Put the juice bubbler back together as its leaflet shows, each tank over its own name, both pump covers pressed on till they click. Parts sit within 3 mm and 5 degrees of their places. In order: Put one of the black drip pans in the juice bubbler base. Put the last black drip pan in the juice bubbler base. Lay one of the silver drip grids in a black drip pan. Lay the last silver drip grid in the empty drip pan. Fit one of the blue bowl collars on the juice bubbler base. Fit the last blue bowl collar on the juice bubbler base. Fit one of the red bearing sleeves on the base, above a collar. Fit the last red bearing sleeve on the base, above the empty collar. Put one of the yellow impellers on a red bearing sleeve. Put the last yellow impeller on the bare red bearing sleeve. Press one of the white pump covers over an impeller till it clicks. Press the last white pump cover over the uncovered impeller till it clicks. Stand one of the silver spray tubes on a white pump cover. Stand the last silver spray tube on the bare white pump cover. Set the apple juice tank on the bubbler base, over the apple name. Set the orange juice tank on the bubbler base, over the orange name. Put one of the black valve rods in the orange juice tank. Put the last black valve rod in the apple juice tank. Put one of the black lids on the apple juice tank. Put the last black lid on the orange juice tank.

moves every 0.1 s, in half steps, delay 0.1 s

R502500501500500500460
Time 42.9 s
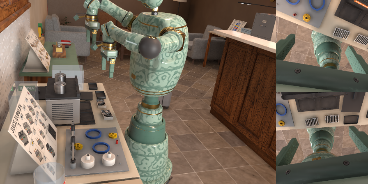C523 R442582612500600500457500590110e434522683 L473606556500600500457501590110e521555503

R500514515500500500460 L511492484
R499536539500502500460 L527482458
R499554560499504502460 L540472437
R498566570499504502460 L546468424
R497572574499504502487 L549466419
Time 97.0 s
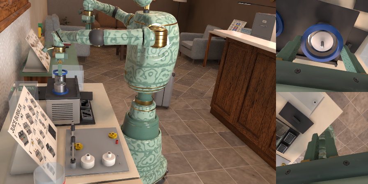C523 R418587711500600500533500595014e463549766 L396631609501600499473501596084e457564573

L500518500
L500526500
L500532500
L502534500
L502534500
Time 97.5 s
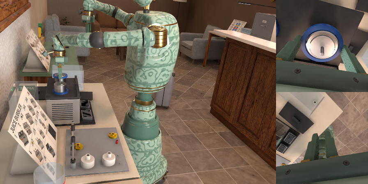C523 R418587711500600500533500595014e463549766 L396638609501600499473501596084e457568575

L500534500
L500532500
L500518500
L502506500
hold
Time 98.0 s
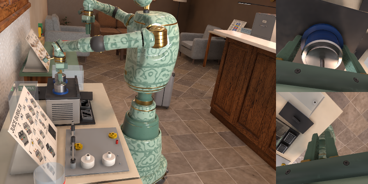C523 R418587711500600500533500595014e463549766 L396646610501600499473501596084e458573577

hold
L500500498500500500512
hold
hold
hold
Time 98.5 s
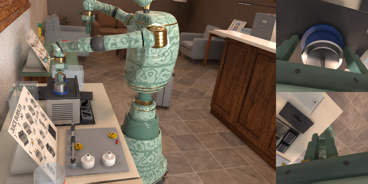C523 R418587711500600500533500595014e463549766 L396646609501600499473501596096e458573577

hold
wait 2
L502476500
L502454502
L502446500e494462485
L504448499
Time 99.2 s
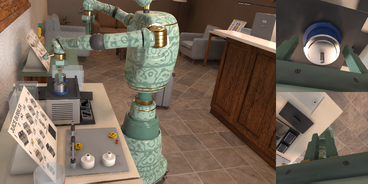C523 R418587711500600500533500595014e463549766 L396639610501600499473501596096e457568574

L516444488
L533442476
L556452456
L573466445
L582480438
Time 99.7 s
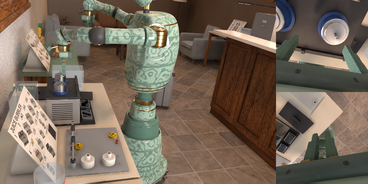C523 R418587711500600500533500595014e463549766 L407626601500600499473501596096e461557555

L583492436500500498460
L579506431500500498460
L575522431500500496460
L573532432499500496478
L573538432
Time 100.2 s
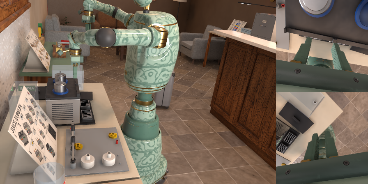C523 R418587711500600500533500595014e463549766 L426627585500600500473500596034e471555535

L575540433500500498500
L575540433
L573540432
L570540436
L572538436
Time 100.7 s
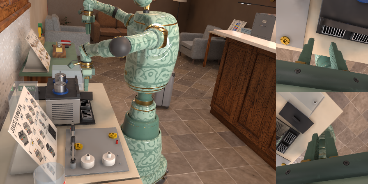C523 R419587711500600500533500595014e463549766 L446638567500600500473500596034e489560517

L573540434
L572540436
L572542436
L570542438
L570544436
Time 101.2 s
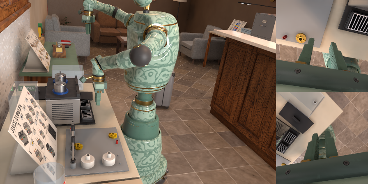C523 R418587711500600500533500595014e463549766 L467650548501600500473500596034e517566506

L570546436
L568546438
L568546440
L566548440
L564552439500502502500
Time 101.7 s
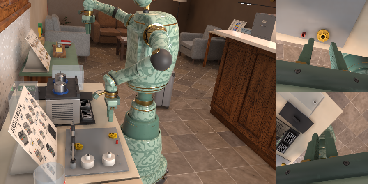C523 R418587711500600500533500595014e463549766 L484662533501600500473500596034e534566504

L559554447
L541554465
L518548484
L505530495
hold
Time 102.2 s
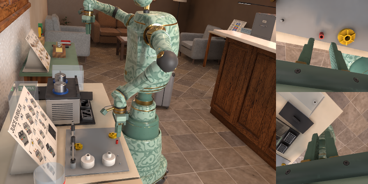C523 R418587711500600500533500595014e463549766 L495676523501600500474500596034e541568504

hold
hold
hold
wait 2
L500498502
hold
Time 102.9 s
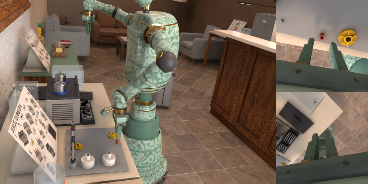C523 R418587711500600500533500595014e462549766 L495676523500600500473500596034e540568504

hold
L500500500
hold
L500510500
L500530498e474512501
L500540498
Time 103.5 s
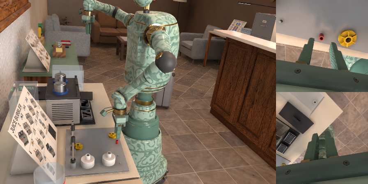C523 R419587711500600500533500595014e462549766 L495678523501600500473500596034e539569504

L500536498
L502532500
L502530500
L500522500
hold
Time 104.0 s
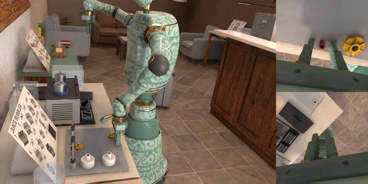C523 R419587711500600500533500595014e462549766 L495688523501600500473500596034e533573505

hold
hold
hold
L500500500500500498466
hold
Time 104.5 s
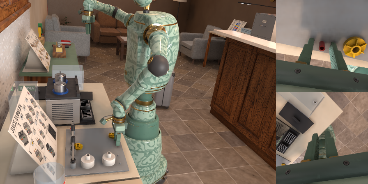C523 R419587711500600500533500595014e462549766 L495688523501600500473500596025e532574505

hold
hold
L500496502
L493474505
L483450510
L461436521
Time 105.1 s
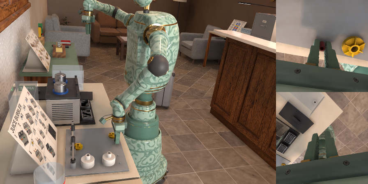C523 R418587711500600500533500595014e462549766 L494686523501600500473500596012e533573505

L440434531500498500500
L429432538
L427434539
L424434541
L426438541e441484505
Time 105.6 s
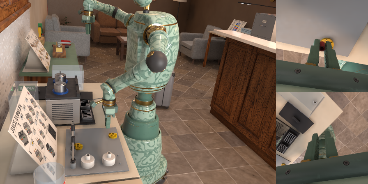C523 R418587711500600500533500595014e462549766 L479668531501600500473500596012e528569504

L424438541
L425438539
L424438541
L424438541
L424440541
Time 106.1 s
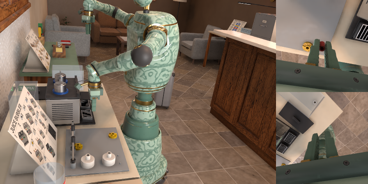C523 R418587711500600500533500595014e462549765 L458651542501600500473500596012e512565507

L424442543
L422446547
L421450549
L421452551
L421454553
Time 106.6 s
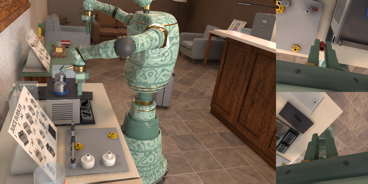C523 R418587711500600500533500595014e462549765 L435635555501600500473501596012e488558518

L421454553
L421454553500498502500
L421458551
L423466549
L445492536
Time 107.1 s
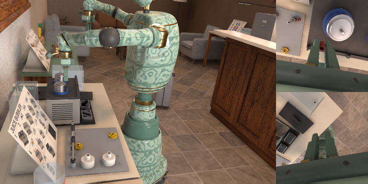C523 R418587711500600500533500595014e462549765 L415624568501600500472501596012e474554532

L469518520
L487518506
L498506500
hold
hold
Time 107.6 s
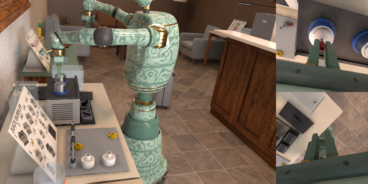C523 R418587711500600500533500595014e462549765 L406625573501600500472501596012e468556540

hold
hold
hold
L502500498
hold
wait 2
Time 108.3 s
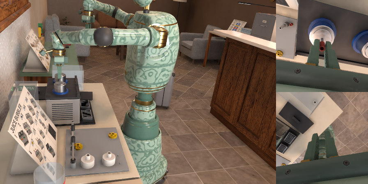C523 R418587711500600500533500595014e462549766 L406625573501600500472501596012e468556540

L502506502
L504512502500502500500
L504516502
L502516500
L500522500
L500524500
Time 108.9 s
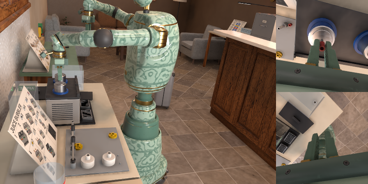C523 R418587711500600500533500595014e462549766 L407629574501600500473501596012e468558540

L502516500
hold
hold
L500500500500500500512
hold
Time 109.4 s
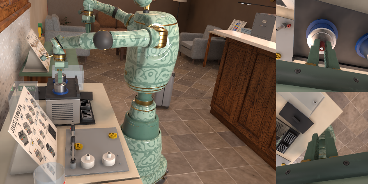C523 R418587711500600500533500595014e462549766 L407632574501600500473501596012e468560540

hold
hold
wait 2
L502474500500502500500
L502450496500506500500
L506440481500516500500
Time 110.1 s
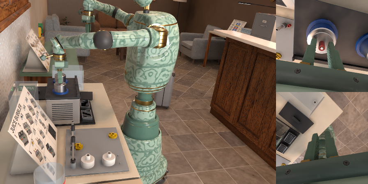C523 R418587711500600500533500595014e462549766 L407629574501600500474501597024e468557539

L515444464500528500510
L519462442500534500500
L523482426500536500500e536494454
L528508423500538498500e540508455
L533528429500538498500e537522458
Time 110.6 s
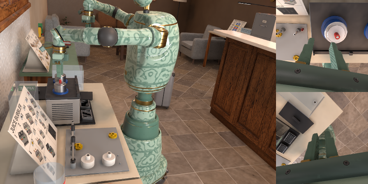C523 R418587711500600500533500595014e462549766 L411619562500600500498500600034e475553531

L536546438500538500500
L537556444500538500500
L536560450500536500500
L536564456500536500500
L535566464500536500500
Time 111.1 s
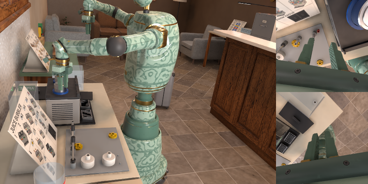C523 R418587711500600500533500595014e463549766 L421633544501600500537500593034e488564519

L534570470500536500500
L531574478500538500500
L528578483500538502500
L521580495500536502500
L518582504498536500500
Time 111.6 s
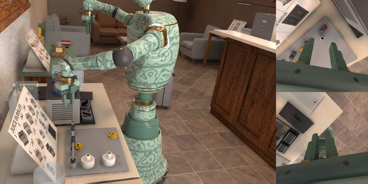C523 R418587711500600500533500595014e463549766 L429651538501600500564499577034e493573517

L510582515498538500500
L505576521500534502500e485538522
L504570515500524502500
L501554506500514500500
L500530504
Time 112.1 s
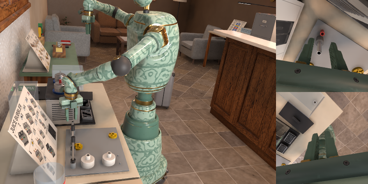C523 R418587711500600500533500595014e462549766 L431673541501600500585499553034e492584522

hold
L500500500500500502500
hold
hold
L500518500
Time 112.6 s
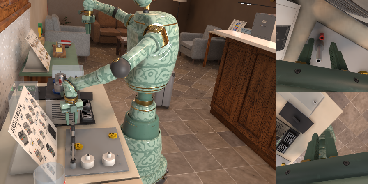C523 R418587711500600500533500595014e462549766 L431677541501600500586499551034e491586523

L500536502
L502540502
L500532500
L500528500
L500526500
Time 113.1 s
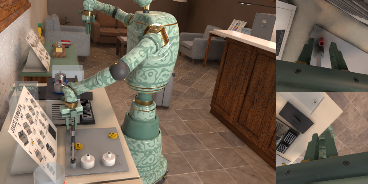C523 R418587711500600500533500595014e462549766 L431685541501600500586499551034e489592528

L502516500
hold
hold
L500500500500500500466
L500500500
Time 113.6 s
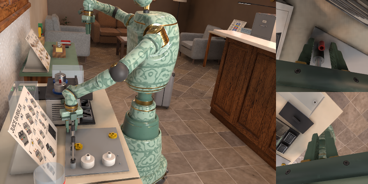C523 R418587711500600500533500595014e462549766 L431688541501600500586499551032e489593529

hold
hold
L500494500
L498472500
L496446498
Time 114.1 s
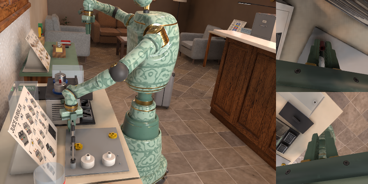C523 R418587711500600500533500595014e462549766 L431686541501600500586499551012e489592528

L490422497
L484406498500498500500
L480400500500492500500e493444479
L478400501500482498500
L475400503500472498500
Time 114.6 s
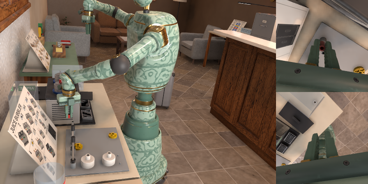C523 R418587711500600500533500595014e463549766 L426662541500600499583500556012e490579521

L475402507502468500500
L474404511502466500500
L472404517500464498500
L469408526500464498500
L465412536500466500500
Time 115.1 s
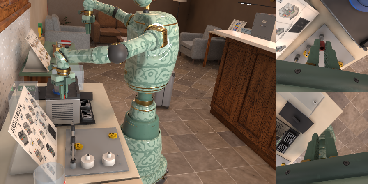C523 R419587711500600500533500595014e462549766 L420638544500600500563500578012e487568520

L465426552500466500500
L464440566500466498500
L462458582500466500500
L465474590500466500500e448472558
L468484595500464500500
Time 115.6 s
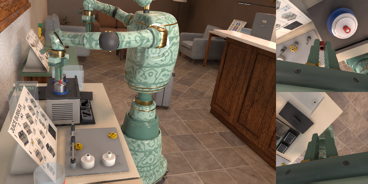C523 R418587711500600500533500595014e462549765 L409622561501600499534500594012e475558530

L472488593500464502500
L476488596500466502500
L478486596502466500500
L478490600502466500500
L478496598500466502500
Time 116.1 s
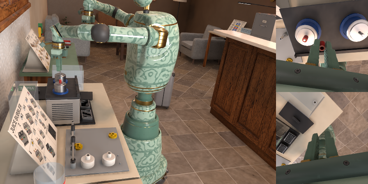C523 R418587711500600500533500595014e462549765 L401618590501600500498500600012e462553553

L478502596500466502500
L479508588500468500500
L486524563502476500500
L492534533502486502500
L497524510
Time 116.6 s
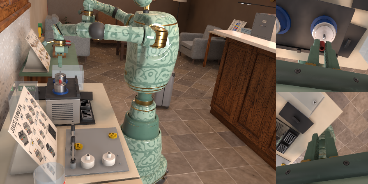C523 R418587711500600500533500595014e462549765 L397622609501600500474501597012e457555570

hold
L500500500500500500500
hold
hold
L500508498
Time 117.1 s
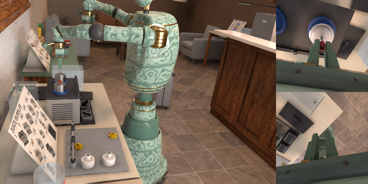C523 R418587711500600500533500595014e462549766 L396624610501600500473500596012e456557572

L500516498
L500520500
L502520500
L502524500
L500526498
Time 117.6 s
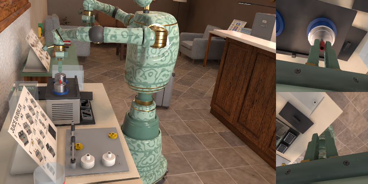C523 R418587711500600500533500595014e462549766 L396630610501600500473500596012e456560573

L500518498
hold
hold
L502500500500500500512
hold
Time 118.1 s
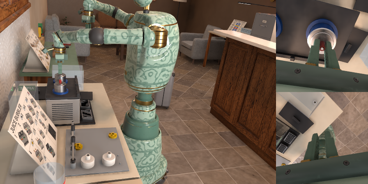C523 R418587711500600500533500595014e462549766 L396632609501600500473500596012e456562573

hold
L500498500
hold
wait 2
L502476500
L508456497e500464486
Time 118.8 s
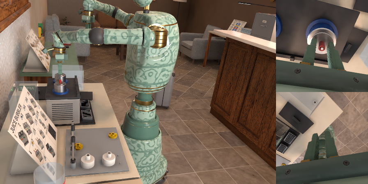C523 R418587711500600500533500595014e462549766 L396632610501600500473500596024e456562573

L537462480
L569482464500500500538
L589498451
L593508449
L593518449
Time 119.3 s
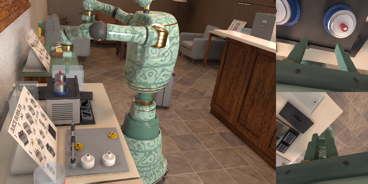C523 R418587711500600500533500595014e463549766 L411626601499600500473500596062e460552556

L591524447
L586530444
L582536440
L578542439
L574546439498500498500
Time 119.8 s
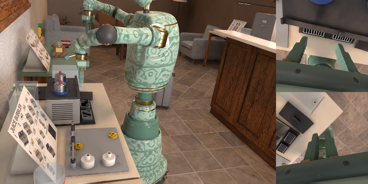C523 R418587711500600500533500595014e463549766 L434633587500600500473500596062e472552534

L572550438
L572550438
L574548439
L572546438
L572546436
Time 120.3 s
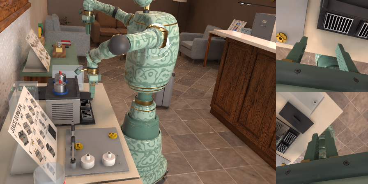C523 R418587711500600500533500595014e463549766 L454647570500600500473500596062e488559518

L570546436
L570546436
L570546436
L570548436
L568550438e587522483
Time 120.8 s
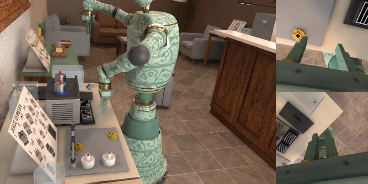C523 R418587711500600500533500595014e463549766 L473659553501600500473500596062e511565507

L566552438
L559554443
L541554463
L521550480
L505528495
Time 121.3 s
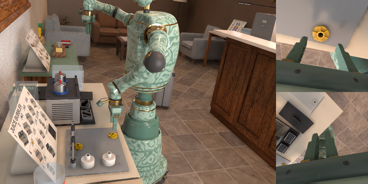C523 R419587711500600500533500595014e463549766 L488674539501600500473500596062e528570505

L500508498
L500498500500500500500
hold
hold
hold
L502500500
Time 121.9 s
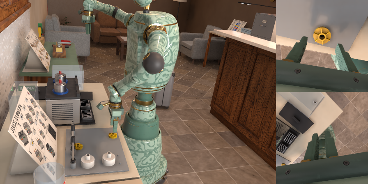C523 R418587711500600500533500595014e463549766 L488676539501600500473501596062e527571505

L500510500
L498530500
L498540500
L500536500e491526507
L500532500
